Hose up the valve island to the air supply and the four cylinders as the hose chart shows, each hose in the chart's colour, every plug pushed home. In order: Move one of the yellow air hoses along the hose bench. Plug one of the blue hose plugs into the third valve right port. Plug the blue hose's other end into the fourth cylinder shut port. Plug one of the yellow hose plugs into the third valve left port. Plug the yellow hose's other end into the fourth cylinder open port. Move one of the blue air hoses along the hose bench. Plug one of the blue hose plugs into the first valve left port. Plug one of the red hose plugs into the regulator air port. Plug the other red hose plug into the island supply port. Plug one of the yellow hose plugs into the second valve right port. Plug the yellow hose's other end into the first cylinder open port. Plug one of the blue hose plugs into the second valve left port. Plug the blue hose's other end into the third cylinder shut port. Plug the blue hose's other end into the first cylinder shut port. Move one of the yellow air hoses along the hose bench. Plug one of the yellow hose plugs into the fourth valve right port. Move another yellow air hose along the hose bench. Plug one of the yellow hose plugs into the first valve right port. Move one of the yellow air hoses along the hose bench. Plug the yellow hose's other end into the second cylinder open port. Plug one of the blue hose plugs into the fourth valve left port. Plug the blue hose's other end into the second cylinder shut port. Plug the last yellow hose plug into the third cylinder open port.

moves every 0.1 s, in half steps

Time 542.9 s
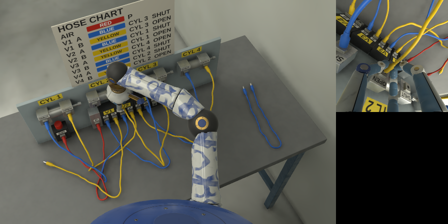C556 R450797466490597522417505444007t500485646i507507644m495508643e524749409

R493498513
R492498515
R493496517503498501500m515483486
R493496520t500523487i478484481m518484484
hold
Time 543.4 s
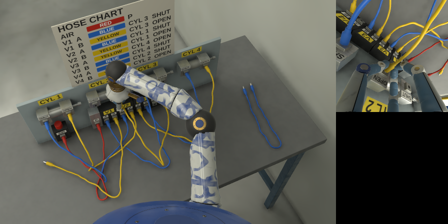C556 R449797468491597522418505443007t500485646i508508644m497508642e521750410

hold
R496498509
R499496503
R499496503
hold
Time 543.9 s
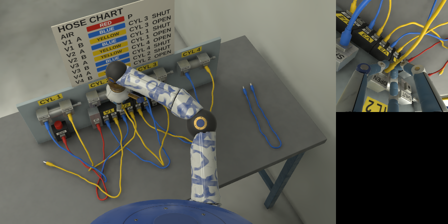C556 R449797467491597523418505443007t500485646i508508644m497508642e523749410

hold
R497496506501498502500
R497496511501496502500
R494496514
R492496518
R491496521
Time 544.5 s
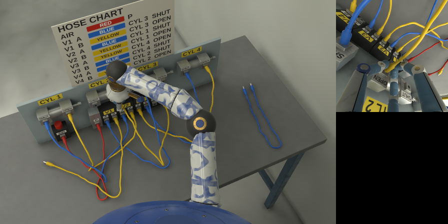C556 R449797468490597522419505442007t500485646i509508644m497508642e522750410

R490498524
hold
hold
R499496503
R503496496
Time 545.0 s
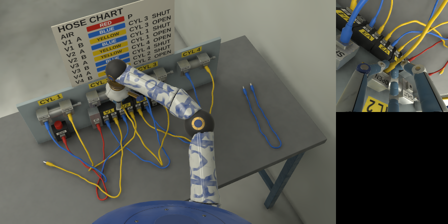C556 R449797469490597522419505442008t500485646i509508644m498508642e521750410

R503496496
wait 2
R500498500t500518490i483487487m514488488
R500498500500500500500t500506497i494495496m505496496
Rt500499500i501500500m499500500
R501496497t500499500i501500500m499500500
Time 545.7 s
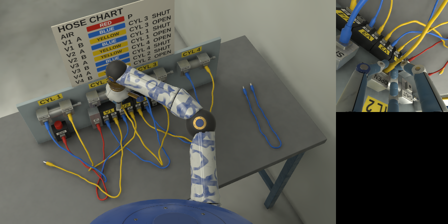C556 R449797468490597523419505442010t500483646i509509644m496509643e522750410

R503490494t500499500i501500500m499500500
R506484490t500499500i502501500m499500500e506498499
R508480485t500495500i506502500m493503501
R509480479t500492500i511504501m487504502
R509480475i510503502m487503503
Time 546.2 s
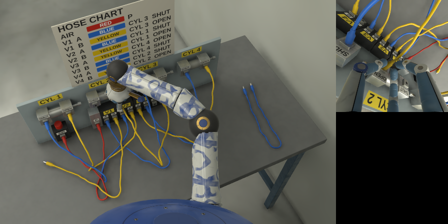C556 R450793465490597523419505442022t500478647i515511645m489511644e525748409

R510480476m490502502
R507484480
R508492485m497500501
R505496493i501500500m498500501
hold
